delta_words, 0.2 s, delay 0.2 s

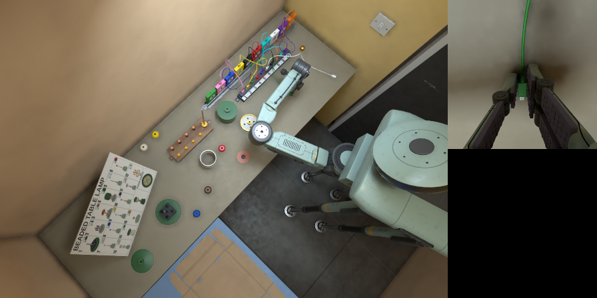R 371 1422 652, 2 100 -1, 69 -1 72, 12. Base. Camera 1440, 1 97 23, 100 -1 0

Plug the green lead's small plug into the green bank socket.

R left 1 up 17 near 1 tipaway 0 close 12 B500500500
